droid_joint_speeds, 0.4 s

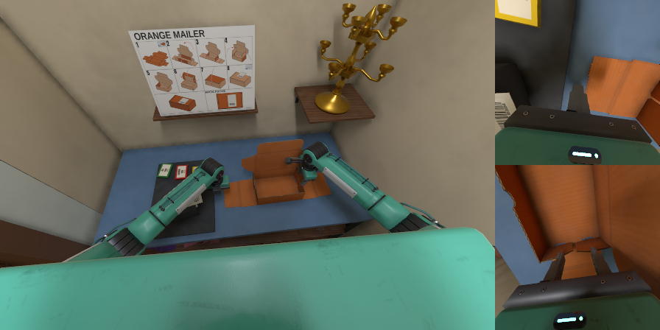R joints 22 36 -38 90 39 -83 -61, 545 -298 940, 7 1 -100, 100 2 7, 52. L joints 25 16 -50 82 29 -88 46, 521 98 896, 0 0 -100, 5 -100 0, 0. Torso joints 923. Base. Head -5 56. Camera 119 -5 1703, 56 -5 -82, -8 -100 0

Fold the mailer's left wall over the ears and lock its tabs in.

[0.00, 0.00, 0.00, 0.00, 0.00, 0.00, 0.00, 0.54, -0.01, -0.05, -0.02, -0.16, -0.04, 0.13, -0.03, 1.00, 0.000, 0.000, 0.000, 0.000, 0.00, 0.00]
